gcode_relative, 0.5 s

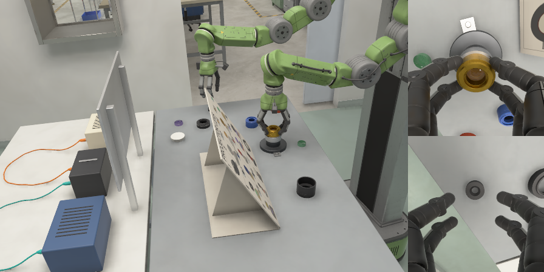R 638 -247 942, 0 0 -100, 59 81 0, 53, tips 18 -34 147, 18 35 147, -18 35 147, -18 -35 146. L 504 124 925, 0 -1 -100, 92 -40 0, 32, tips 19 24 146, 18 -24 146, -18 -25 146, -18 24 146. Base. Camera 982 1182 1625, -17 -83 -53, -96 25 -8

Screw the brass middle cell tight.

T1 G91 G1 X0.0 Y0.0 Z0.0 A0.0 B0.0 C0.0 S52.2
T2 G91 G1 X-0.1 Y0.2 Z0.1 A0.2 B0.2 C-22.9 S17.2
